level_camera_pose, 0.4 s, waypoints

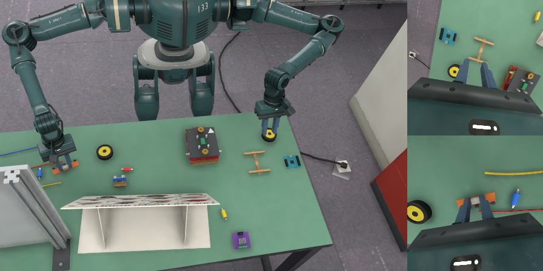R -380 1174 629, 9 98 -18, -88 0 -48, 22. L 332 1039 733, 9 95 -31, -97 0 -26, 27. Base. Camera 1194, 8 83 56, 100 -9 0
R405794407509598482412500452022 L583760433509595469403500474027 B500500500

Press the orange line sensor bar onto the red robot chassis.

R405793407509598482412499452000
